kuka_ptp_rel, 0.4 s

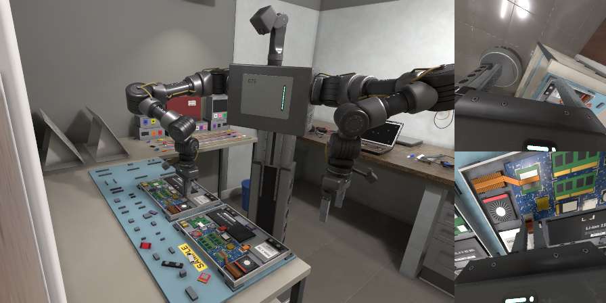R joints 81 31 -113 121 -70 -21 23, 384 -214 54, 0 -1 -100, -43 -90 0, 13. L joints 106 51 -125 129 -66 -6 -122, 397 339 158, 0 0 -100, 97 -26 0, 110. Torso joints 822. Base. Camera 1182 364 570, -85 -42 -32, -46 89 5

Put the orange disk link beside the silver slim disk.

R: PTP_REL {A1 -0.40, A2 -0.27, A3 -0.04, A4 -0.45, A5 0.11, A6 -0.26, A7 -0.16}
R: GRIP(7.0)
L: PTP_REL {A1 -0.03, A2 0.19, A3 -0.04, A4 -0.11, A5 0.06, A6 0.01, A7 -0.30}
